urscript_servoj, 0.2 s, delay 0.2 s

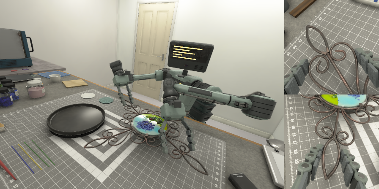R joints 78 16 -54 83 -79 85 -34, 553 119 70, -13 69 -71, 98 17 -2, 35. L joints 133 71 -122 115 -116 112 110, 485 501 64, 14 69 -71, 98 -20 -1, 90. Torso joints 279. Camera 777 756 403, -41 -83 -39, -91 40 11
servoj([1.3629, 0.2773, -0.9407, 1.4494, -1.3818, 1.4762, -0.6007]) # right
rq_move(177) # right
servoj([2.3135, 1.2339, -2.1294, 2.0130, -2.0248, 1.9629, 1.9225]) # left
rq_move(58) # left
set_torso([0.279])

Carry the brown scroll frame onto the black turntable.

servoj([1.3702, 0.3330, -0.9204, 1.3976, -1.3867, 1.4819, -0.6241]) # right
rq_move(255) # right
servoj([2.2442, 1.0491, -2.1147, 1.8601, -1.9810, 1.8506, 1.9197]) # left
rq_move(79) # left
